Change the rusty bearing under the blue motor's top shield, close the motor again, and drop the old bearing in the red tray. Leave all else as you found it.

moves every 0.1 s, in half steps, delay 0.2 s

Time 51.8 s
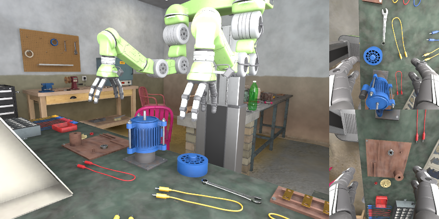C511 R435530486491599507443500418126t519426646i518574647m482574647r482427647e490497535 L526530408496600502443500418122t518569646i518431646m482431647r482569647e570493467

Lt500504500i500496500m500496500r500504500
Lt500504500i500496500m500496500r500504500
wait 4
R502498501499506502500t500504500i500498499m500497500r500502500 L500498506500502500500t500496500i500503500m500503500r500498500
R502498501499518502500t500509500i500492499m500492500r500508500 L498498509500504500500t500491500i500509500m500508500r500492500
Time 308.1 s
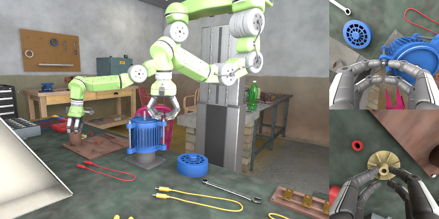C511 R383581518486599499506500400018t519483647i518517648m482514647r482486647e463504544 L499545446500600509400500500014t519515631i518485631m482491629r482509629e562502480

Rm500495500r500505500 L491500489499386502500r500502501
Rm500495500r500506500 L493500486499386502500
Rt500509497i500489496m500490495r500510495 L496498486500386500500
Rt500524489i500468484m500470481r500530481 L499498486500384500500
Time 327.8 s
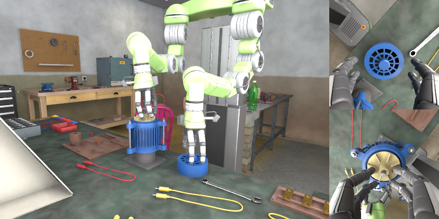C511 R485539446514599498518500598037t519474647i518527647m482524647r482476647e501491520 L525570428500600500507500400121t518568646i518432646m482432647r482568647e578512484

R500498503
hold
R500496503 L500500503
R500492503 L500504503
R500480503 L503512503
R499468504 L503518503
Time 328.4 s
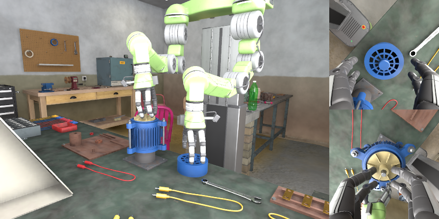C511 R485539446514599498518500598032t519476647i518524647m482524647r482476647e501491520 L525570428500600500507500400121t518568646i518432646m482432647r482568647e578512484

R483456517500504500500e492488501 L500524503e500502500
R463452534500508500500 L500530503
R441470549500510500500 L500526503
R426490563502510501500 L500520503
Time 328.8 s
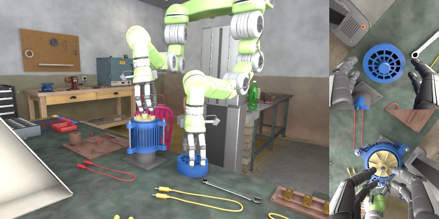C511 R483532448513599497520500598032t519476647i518524647m482524647r482476647e500489520 L525574428500600500507500400121t518568646i518432646m482432647r482568647e578513484

R420498568502512501500 L500512503
R420498568502512501500 L500506503
R421500566502512501500
R421500566502512501500
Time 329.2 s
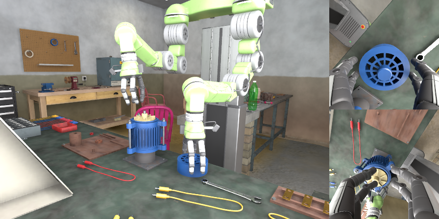C511 R468528460513599496528500596032t519476647i518524647m482524647r482476647e496487527 L525579428500600501507501400121t518568646i518432646m482432647r482568647e578514484

R421500566502510501500
R421502566502510501500
R428502562500510503500
R437504554502510504500
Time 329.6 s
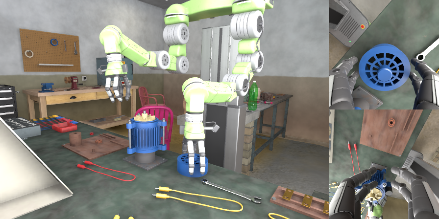C511 R451528474512599495536500593032t519476647i518524647m482524647r482476647e491486534 L525579428500600500507500400121t518568646i518432646m482432647r482568647e578514485

R456504539503508503500
R475504523502504501500
R491502511
R499500504
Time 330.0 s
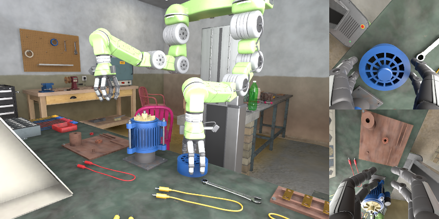C511 R437529485511599495543500591032t519476647i518524647m482524647r482476647e487486537 L525579428500600500507500400121t518568646i518432646m482432647r482568647e578514485

R502500501
hold
hold
R502498501500502500500
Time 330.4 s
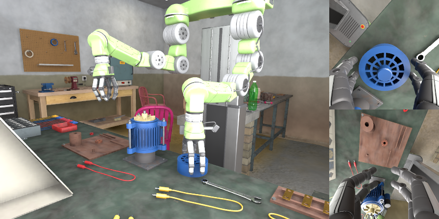C511 R435530486510599495543500590032t519476647i518524647m482524647r482476647e486486538 L525579428500600500507500400121t518568646i518432646m482432647r482568647e578514485

hold
L503500500
hold
hold
